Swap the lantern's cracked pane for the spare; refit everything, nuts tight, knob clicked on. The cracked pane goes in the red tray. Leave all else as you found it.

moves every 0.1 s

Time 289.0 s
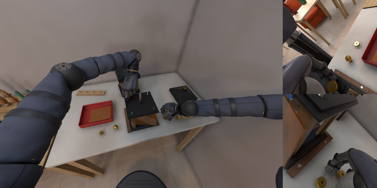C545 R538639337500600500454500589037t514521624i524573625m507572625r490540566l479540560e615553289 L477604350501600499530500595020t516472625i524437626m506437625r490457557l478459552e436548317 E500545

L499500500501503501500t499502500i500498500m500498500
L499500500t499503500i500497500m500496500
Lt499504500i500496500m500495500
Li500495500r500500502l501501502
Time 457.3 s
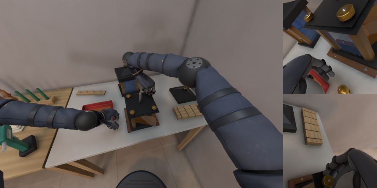C545 R506604358500600500585500447018t510530624i524561625m506564624r491540558l479540553e537542315 L457629320500600500474500403039t515480624i524426626m506426625r490460566l478461559e375551285 E500545

R500499499500505500500t503499500i499502500m499500500
Rt503498500i500503500m499502499
Rt502498500i500504500m500504500
Rt503494500i500506500m500506500r500500502l500500502
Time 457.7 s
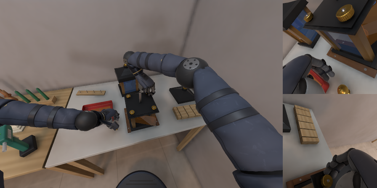C545 R506604358500600500582500443024t511527624i524565625m505566624r491540559l479540554e536542315 L457629320500600500474500403039t515480624i524426626m506426625r490460566l478461559e375551285 E500545

Rt503494500m501504501l501499502
Rt503497500r500500502l501499503
Rr500500502
Rl500500502
Rr500500502l500500502
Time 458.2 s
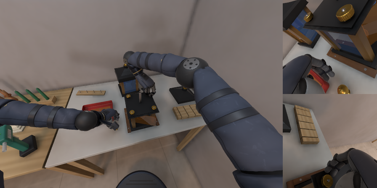C545 R506604358500600500582500443032t515523624i524570625m506570625r491540563l479539558e536542315 L457629320500600500474500403039t515480624i524426626m506426625r490460566l478461559e375551285 E500545

Rr500500502
hold
R500491500r499500502l500500501e499493498
R501477500t500499500i500503500m500502500e496479495
R506474502500496500500t500492500i500509500m500509500
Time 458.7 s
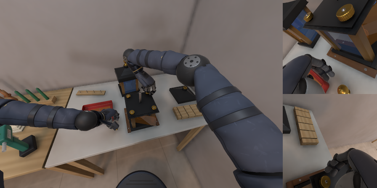C545 R506600358500600500582500443033t515523624i524570625m506570625r490540565l479539559e535538314 L457629320500600500474500403039t515480624i524426626m506426625r490460566l478461559e375551285 E500545

R515482506500489500500
R528496512500480500500e529495504
R539507518500473500500e540498505
R545515521500468500500
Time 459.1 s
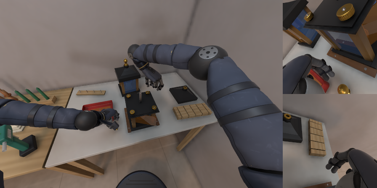C545 R517597363500600500594500467049t515515624i524579625m506579625r490540566l479539560e546534315 L457629320500600500474500403039t515480624i524426626m506426625r490460566l478461559e375551285 E500545

R546515522500467500500
R545515521500467500500
R545515521500467500500
R545515521501466500500e546495491
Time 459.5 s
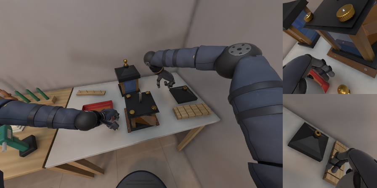C545 R536603372500600500599500515049t515515624i524579625m506579625r490540566l479539560e565532314 L457629320500600500474500403039t515480624i524426626m506426625r490460566l478461559e375551285 E500545

R546515521501466500500e547497488
R546515521500467500500
R546516521500467500500e550514485
R546516522501467500500
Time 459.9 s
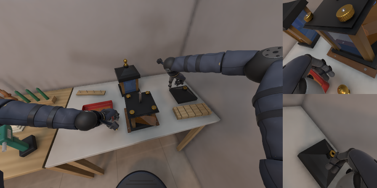C545 R556610381500600499579500561049t515515624i524579625m506579625r490540566l479539560e585534308 L457629320500600500474500403039t515480624i524426626m506426625r490460566l478461559e375551285 E500545

R546516522501467500500
R546515522501467500500
R546516522501467501500
R542514520501470501500
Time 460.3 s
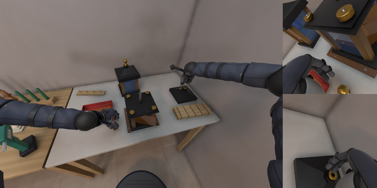C545 R575617390500600499541501591049t515515624i524579625m506579625r490540566l479539560e601542301 L457629320500600500474500403039t515480624i524426626m506426625r490460566l478461559e375551285 E500545

R535511516501476501500
R522507511501484500500e506508496
R509503505e501503500
R501499502
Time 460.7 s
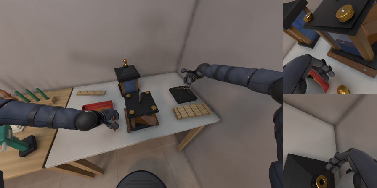C545 R584620395500600500517500599049t515515624i524579625m506579625r490540566l479539560e605546298 L456629320500600500474500403039t515480624i524426626m506426625r490460566l478461559e375551285 E500545

hold
hold
R501507500
R500516500
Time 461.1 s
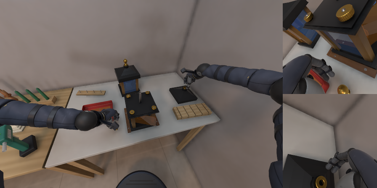C545 R585621395500600500517500598049t515515624i524579625m506579625r490540566l479539560e605547299 L456629320500600500474500403039t515480624i524426626m506426625r490460566l478461559e375551285 E500545

R499522500
R499522501
R500517500
hold
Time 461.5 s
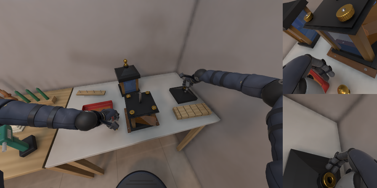C545 R585630395500600500518500598049t515515624i524579625m506579625r490540566l479539560e604551300 L457629320500600500474500403039t515480624i524426626m506426625r490460566l478461559e375551285 E500545

hold
R500499500t500501500m500499500
Rt500510500i500491500m500491500
Rt500507500i500497500m500497500
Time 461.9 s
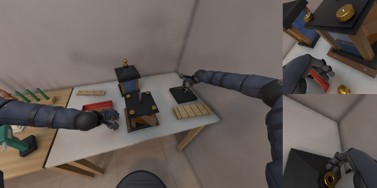C545 R585630395500600500518500598045t515517624i524577625m506577625r490540566l479539560e604552300 L457629320500600500474500403039t515480624i524426626m506426625r490460566l478461559e375551285 E500545

Rt502524495i499489498m500490497r500501498l500501498
Rt500498500i500496500m500501500r500501500l501500500
Rr500500501
Rt501513497i499495499m500493499r500500501l501500500
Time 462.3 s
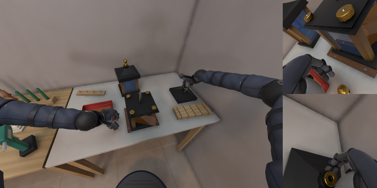C545 R585630396500600500517500598037t515521624i524571625m506575625r490540565l479539559e604552300 L457629320500600500474500403039t515480624i524426626m506426625r490460566l478461559e375551285 E500545

R500501500500500501500t503535488i498485496m499483494r500500497l500500498
Rt506550475i497476491m499475489
Rr500500497l501500497
Rt507548475i497472490m499479493r500500497
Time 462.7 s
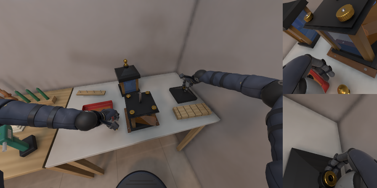C545 R585630396499600501517499598029t514526623i523570625m506569623r490540563l479539557e604552300 L457629320500600500474500403039t515480624i524426626m506426625r490460566l478461559e375551285 E500545

Rl501501498
Rt507546476i497473490m500480493r500500497l500500498
Rt506540482i498479494m501484495l500500498
R500494499t505533487i499483495m501489497r500501497l500500498
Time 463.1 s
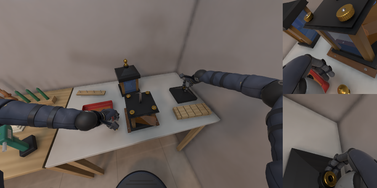C545 R585630396499600501517499598029t514526624i523570625m506568623r490540560l479539554e604552300 L457629320500600500474500403039t515480624i524426626m506426625r490460566l478461559e375551285 E500545

R500482499t504526492i500487497m500492499r500501497l500501498e502488498
R498470499t502517495i499491498m500496499l500501498
R495464497t502511497i499493498m500497499r500501498l500501498
R490462494t501507499i499495499m500499500
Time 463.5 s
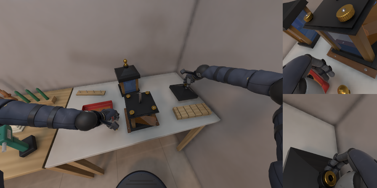C545 R584620395499600500517500598030t515526624i524571625m506570625r490541557l478541552e605546298 L456629320500600500474500403039t515480624i524426626m506426625r490460566l478461559e375551285 E500545

R486459491t502510498i499491498m500497499r500502499l500501499
R483458489t502522493i498486496m500492497r499501501l500501501e503476492
R482457489t504535486i497479494m500485494e501476493
R483457489t505539483i497477493m499483494r500501500e500477493
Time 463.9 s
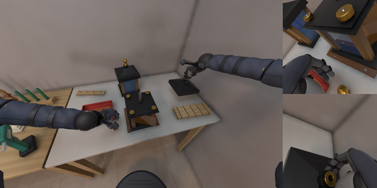C545 R578605391499600501518499598030t515526624i524571625m506570624r490542557l478542552e607537294 L456629320500600500474500403039t515480624i524426626m506426625r490460566l478461559e375551285 E500545

R483457488t506541481i497476492m499482493l500500499
R483458488t506540482m499483494
R483458489t505537484i498477493m500485495
R482458489t504532487i498482495m500487496
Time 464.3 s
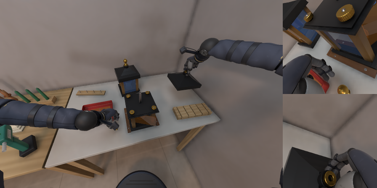C545 R570585386499600501518499598029t515526624i523571625m505569624r490543556l478542551e607529292 L456629320500600500474500403039t515480624i524426626m506426625r490460566l478461559e375551285 E500545

R482458489t503526491i499485496m501491497e494479495
R481459488t502520494i498488497m501493498
R480461487t502515496i499490498m501495499
R479466486t502512497i499492498m500496499
